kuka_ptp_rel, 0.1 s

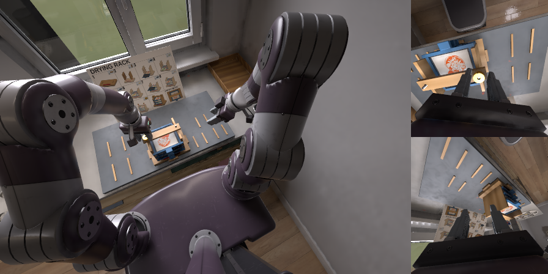R joints 33 -4 30 129 -117 -39 42, 341 -223 226, 37 43 -82, -76 64 0, 48. L joints -20 13 26 105 0 36 -3, 391 67 189, 1 -1 -100, 39 92 0, 36. Torso joints 710. Base. Camera -1 -29 787, 42 -20 -88, -43 -90 0

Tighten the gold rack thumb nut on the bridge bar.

L: PTP_REL {A1 0.05, A2 -0.09, A3 0.04, A4 0.04, A5 0.21, A6 -0.07, A7 12.22}
